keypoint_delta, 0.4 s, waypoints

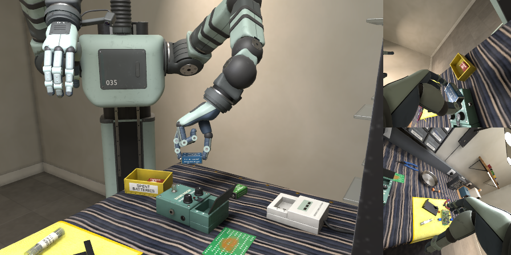R -219 83 588, 0 100 0, 17 0 -99, 81, tips 13 -10 103, 18 89 104, 3 90 105, -11 90 102. L 0 242 661, -2 98 -21, 100 0 -8, 26, tips 13 -13 104, 12 -66 105, 6 -38 53, -8 -36 48. Camera 348, 0 26 96, 100 0 0

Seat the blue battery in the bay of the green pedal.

R500500500500500500500500500 L508498446503501518538501488t501487498i501513498m500500500r500501501
